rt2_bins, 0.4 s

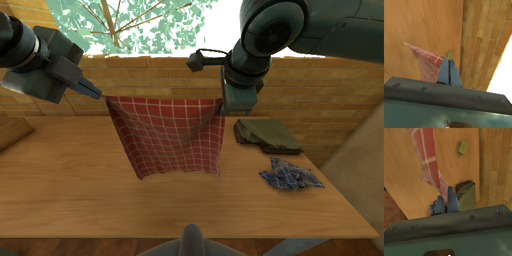R 423 -86 356, 53 2 -85, 85 0 53, 2. L 419 239 403, 68 -6 -73, 70 -27 67, 2. Base. Head 0 36. Camera 116 0 517, 81 0 -59, 0 -100 0

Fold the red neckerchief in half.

0 98 128 108 127 139 127 243 99 128 113 124 149 130 255 128 128 128 128 128
